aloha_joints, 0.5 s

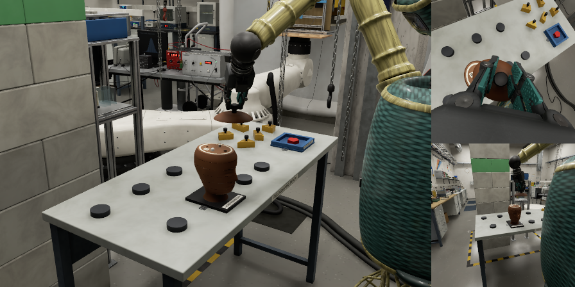R joints 156 18 44 119 114 80 129, 616 -126 351, 29 -51 -81, -87 -50 0, 29. Torso joints 640. Base. Camera 228 1158 686, 31 -89 -34, -94 -33 1
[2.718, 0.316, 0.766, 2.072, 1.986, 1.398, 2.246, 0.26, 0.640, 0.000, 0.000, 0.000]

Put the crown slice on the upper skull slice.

[2.624, 0.113, 0.697, 1.939, 2.239, 1.444, 2.600, 0.00, 0.639, 0.000, 0.000, 0.000]
